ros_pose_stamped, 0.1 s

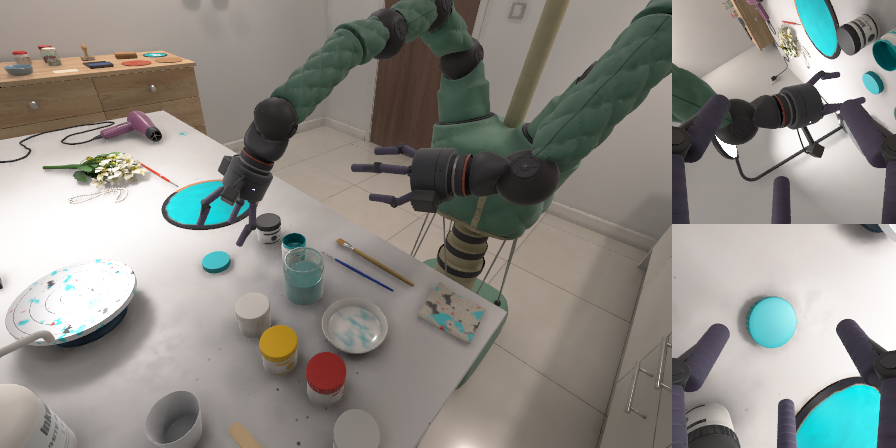R 799 -239 89, 47 -17 -86, 81 -29 50, 83. L 607 -33 234, 21 -94 -26, -6 26 -96, 84. Camera 1029 281 497, -60 -55 -59, -70 71 5
right_pose: {position: {x: 0.7991, y: -0.2390, z: 0.0894}, orientation: {x: 0.788, y: 0.557, z: 0.150, w: 0.214}}
right_gripper: {position: 0.0827}
left_pose: {position: {x: 0.6073, y: -0.0329, z: 0.2338}, orientation: {x: -0.086, y: 0.790, z: -0.603, w: 0.065}}
left_gripper: {position: 0.0845}

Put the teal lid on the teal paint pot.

right_pose: {position: {x: 0.8072, y: -0.2430, z: 0.0804}, orientation: {x: 0.790, y: 0.555, z: 0.150, w: 0.212}}
left_pose: {position: {x: 0.6073, y: -0.0331, z: 0.2340}, orientation: {x: -0.085, y: 0.790, z: -0.604, w: 0.064}}
